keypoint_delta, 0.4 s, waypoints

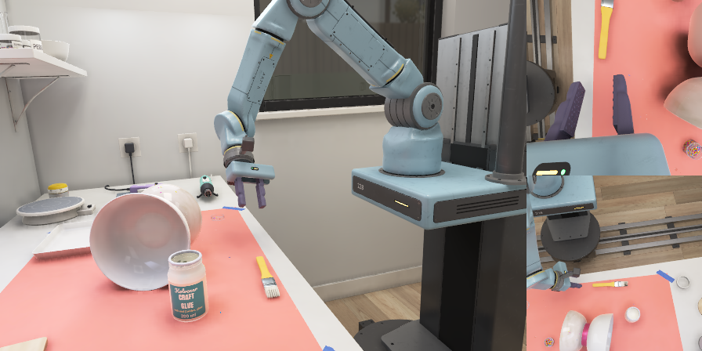R -51 212 733, 11 76 -64, -87 -23 -43, 36. Camera 1078, -1 21 98, 100 5 0

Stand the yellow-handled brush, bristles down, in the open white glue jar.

R483550485511469467498495496
